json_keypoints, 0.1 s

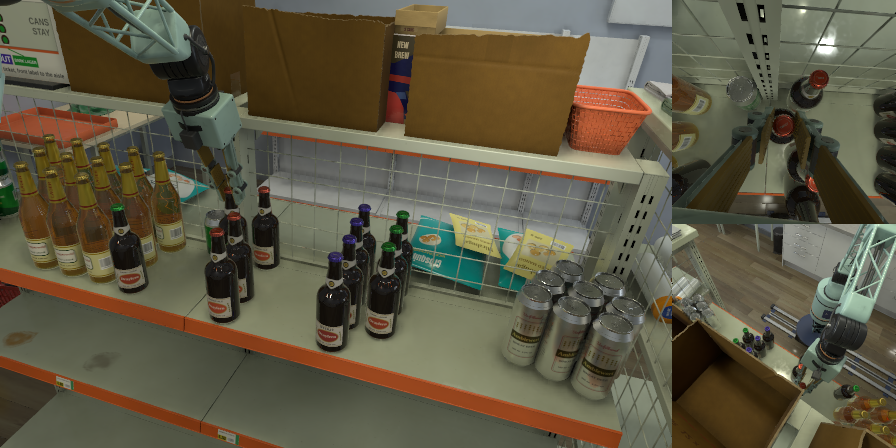R 849 -303 1203, 29 -20 -94, -57 -82 0, 29. Base. Camera -146 -315 1668, 85 -20 -49, -21 -98 4
{"arm": {"points": [815.0, -278.7, 1315.7, 863.4, -282.8, 1203.3, 835.3, -323.2, 1203.4]}, "base": [0.0, 0.0, 0.000]}

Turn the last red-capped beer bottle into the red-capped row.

{"arm": {"points": [816.8, -276.0, 1318.1, 853.6, -298.0, 1205.6, 839.6, -312.3, 1205.5]}, "base": [0.1, 0.1, 0.000]}
